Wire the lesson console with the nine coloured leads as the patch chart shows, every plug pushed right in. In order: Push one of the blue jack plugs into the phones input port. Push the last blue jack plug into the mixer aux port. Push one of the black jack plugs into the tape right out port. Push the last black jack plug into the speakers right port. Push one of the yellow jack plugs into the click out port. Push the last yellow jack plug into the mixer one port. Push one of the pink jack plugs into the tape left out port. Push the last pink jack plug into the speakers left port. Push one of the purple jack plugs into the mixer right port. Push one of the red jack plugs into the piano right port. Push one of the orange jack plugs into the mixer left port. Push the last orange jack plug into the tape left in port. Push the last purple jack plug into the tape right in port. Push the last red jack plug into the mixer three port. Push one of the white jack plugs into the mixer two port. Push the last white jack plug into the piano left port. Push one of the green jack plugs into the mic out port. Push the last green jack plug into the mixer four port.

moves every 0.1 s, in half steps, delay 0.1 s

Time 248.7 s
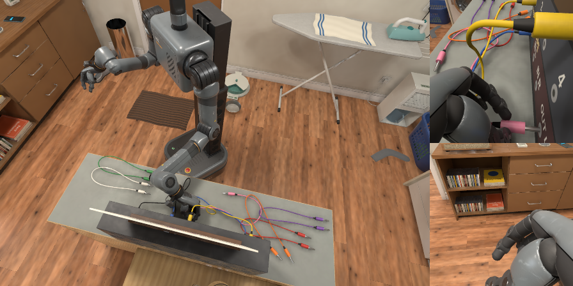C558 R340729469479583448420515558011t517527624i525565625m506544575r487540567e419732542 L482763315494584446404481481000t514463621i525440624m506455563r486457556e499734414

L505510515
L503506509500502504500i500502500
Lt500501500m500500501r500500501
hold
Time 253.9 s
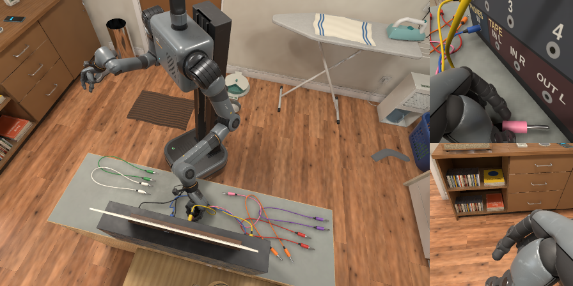C558 R340729469479583448420515558011t517527624i525565625m506544575r487540567e419732542 L484770318469586459409487540006t517469623i525437624m506456573r487460566e524729424

L498510496
L498510499t500499500i500500501
Lt500495499i500505499m500500498r500500498
Lt500491498i499509497m500500497r500500497
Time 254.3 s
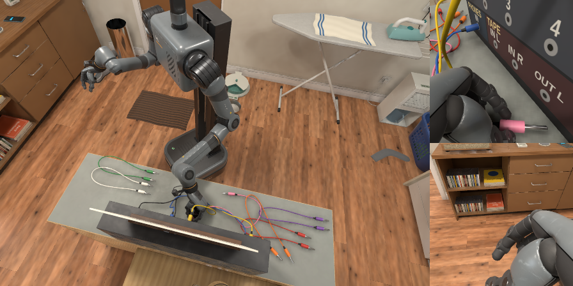C558 R340729470479583448420515558011t517527624i525565625m506544575r487540567e419732542 L484770317469585458409487540004t517468623i525439625m506456575r487460566e523729423

Lt500490498m500500497r500500497
Lm500500497r500500497
L501512498500498500500m500500497r500500497
Li499507498m500500497r500500497
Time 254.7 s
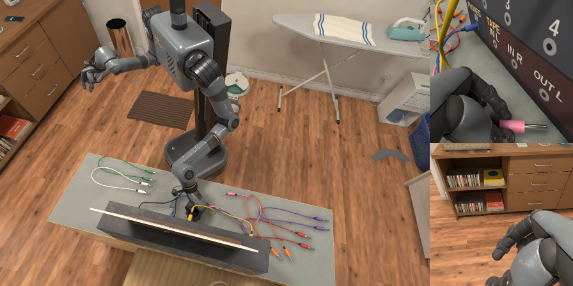C558 R340729470479583448420515558011t517527624i525565625m506544575r487540567e419732542 L483770317469585458409487540001t517466623i525441624m506456570r487460562e523729423

Lm500500497r500500497
Lt501491498m500500497
L501510498t501489497i499510497m500500497r500499497
L501506498t501488496i499511496m500500497
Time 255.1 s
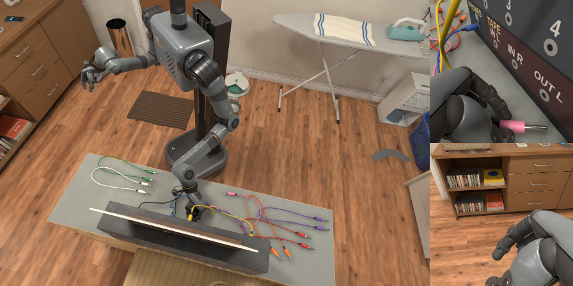C558 R340729470479583448420515558011t517527624i525565625m506544575r487540567e419732542 L483770317469585458409486539001t517466623i525441624m506456567r487459559e523729423

L501504498m500500497
L501502498i499511496m500499498r500499499
hold
Lr500499499
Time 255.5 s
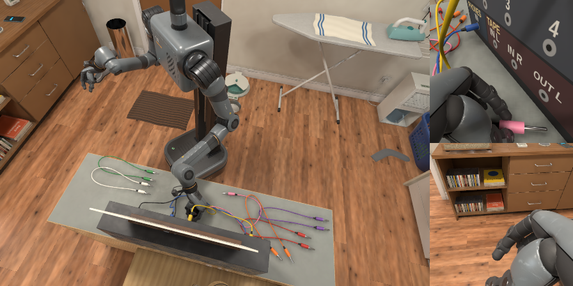C558 R340729469479583448420515558011t517527624i525565625m506544575r487540567e419732542 L483770317469585458409486539001t516466623i525442624m506455564r487458557e523729423

hold
L503500499
hold
L502500501t502490497i499509497
L502496504t502494499i499505499
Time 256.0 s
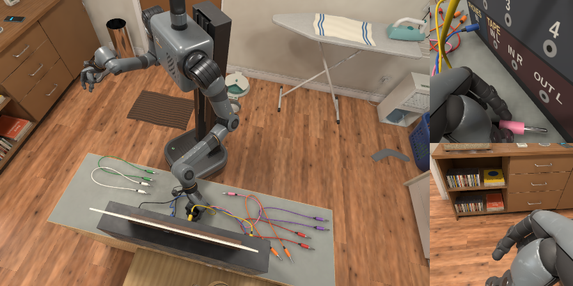C558 R340729469479583448420515558011t517527624i525565625m506544575r487540567e419732542 L484770317469585458409487539001t516466623i525442624m506455564r486458556e523729423

L505490508500498500500t502495499i500504499r500500501
L505484508500490500500m500500501
L501482510500480500500m500500502r500500502
L498484511499472502500
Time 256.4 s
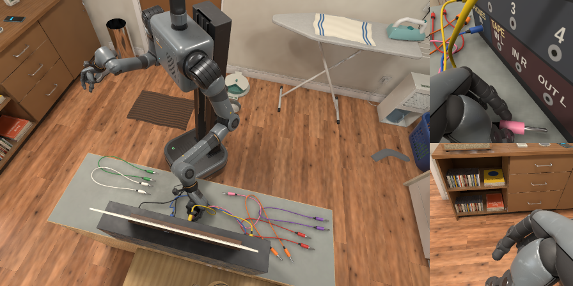C558 R340729469479583448420515558011t517527624i525565625m506544575r487540567e419732542 L484768318472585457407487534002t516466623i525441625m506455564r486458557e521730424

L498488511497466501500
L498490511497464501500e462512490
L495490511499464502500i500506498e459512486
L496490509500464500500i500505498e457510486
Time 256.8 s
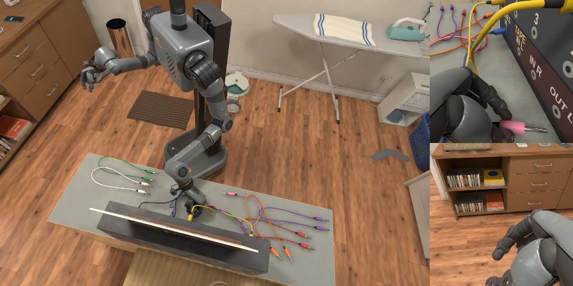C558 R340729469479583448420515558011t517527624i525565625m506544575r487540567e419732542 L484765321483585449402486511002t516466623i525441625m506455566r487458558e513732422

L496490509500466500500e457508486
L496492507497472501500e467506488
L498496506497480501500
L501498503500490500500
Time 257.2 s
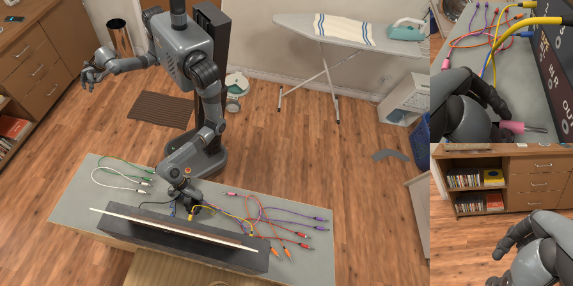C558 R340729469479583448420515558011t517527624i525565625m506544575r487540567e419732542 L484763322493584446401486490002t516466623i525441624m506455566r487458558e507734420

hold
hold
hold
hold
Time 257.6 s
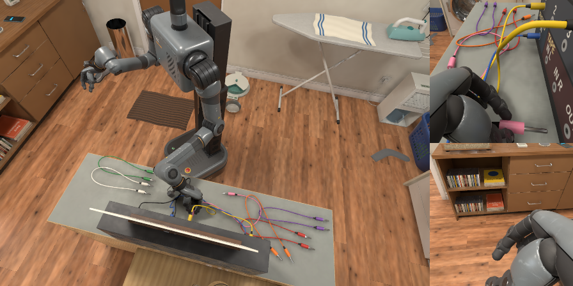C558 R340729469479583448420515558011t517527624i525565625m506544575r487540567e419732542 L484763322496584446402486486002t516466623i525441624m506455566r487458558e505734420

L497500493500494500500
L495500485503490499500
L492500478503490499500
L492502476503492499500
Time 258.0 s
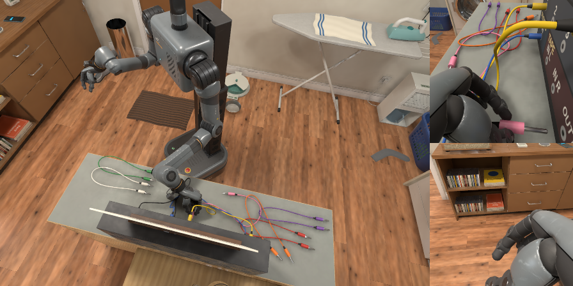C558 R340729469479583448420515558011t517527624i525565625m506544575r487540567e419732542 L483763320499585447403486481002t516466623i525441624m506455566r487458558e502734416

L494500480502494501500
L496498481
L496500483
L496502483
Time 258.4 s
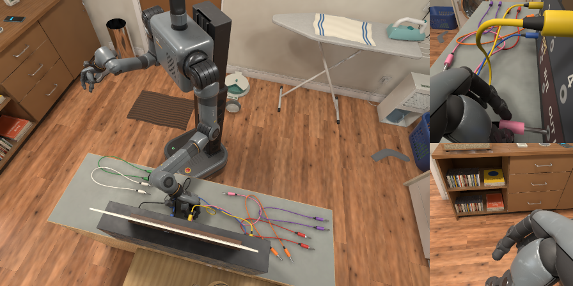C558 R340729469479583448420515558011t517527624i525565625m506544575r487540567e419732542 L482763315500585448403486478002t516466623i525441624m506455566r487458558e499733411

L497502486
L497502491
L499500494
Lt503495499i499506498
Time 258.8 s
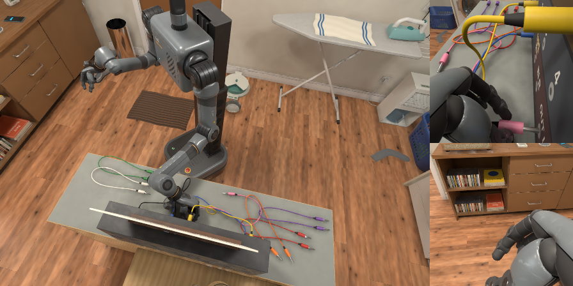C558 R340729469479583448420515558011t517527624i525565625m506544575r487540567e419732542 L481763313500585448403486478002t516466623i525441624m506455566r487458558e498733410

L499500497t503494499i499508498
Lt504492498i499509497m500500499r500500499
Lt504491497i499510496m500500498
Lt504490497i499511496
Lt505485495i499516493r500500499
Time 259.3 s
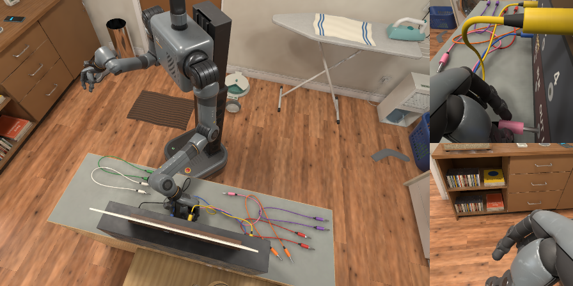C558 R340729469479583448420515558011t517527624i525565625m506544575r487540567e419732542 L481763313500585448403486478001t516465623i525441624m506455564r487458558e498733410

L498502496t505484495i499517493
L497502493e488500500
L495500492t505484495
L497500491
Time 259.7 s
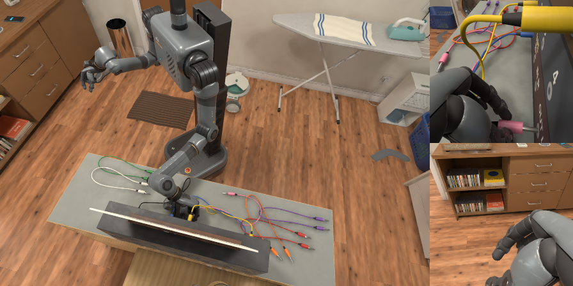C558 R340729469479583448420515558011t517527624i525565625m506544575r487540567e419732542 L481764313500585448403486478000t515464623i525441624m506455564r486458557e497733410

L496500488e488500497
Le484500499
hold
hold
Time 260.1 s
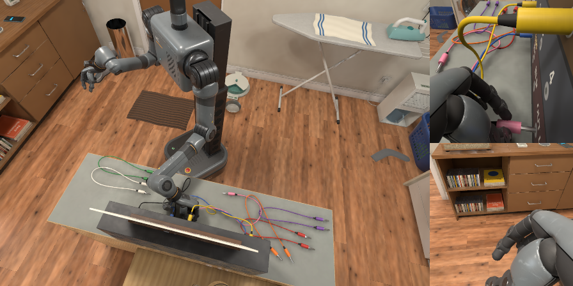C558 R340729470479583448420515558011t517527624i525565625m506544575r487540567e419732542 L481763313500585448403486478000t514463622i525441624m506455564r486458557e495733410

hold
L499504494t507488496i499515494
Lt507490497i499513495
L499504497t507491497i499512495
Lt507492498i499512496
L499504497i499511496
